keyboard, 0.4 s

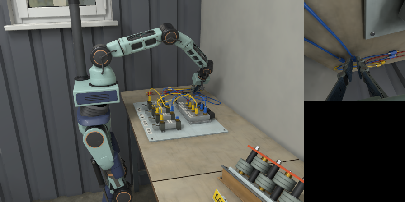R 270 568 1810, -17 72 68, -97 0 -24, 13. Base. Camera 1454, -1 33 94, 100 3 0

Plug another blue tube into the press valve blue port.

> r68 s45 k17 e5 l4 x13
